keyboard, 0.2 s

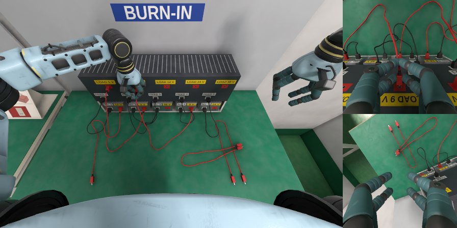R 347 302 266, 0 100 0, -91 0 42, 29, tips 19 -23 131, 19 22 131, -19 22 131, -19 -23 131. L -158 429 389, 1 100 3, -100 1 2, 0, tips 19 3 129, 19 -6 130, -19 -11 130, -19 10 130. Base. Head 0 57. Camera 651, 0 84 55, 100 0 0

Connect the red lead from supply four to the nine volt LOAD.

L> r1 w5
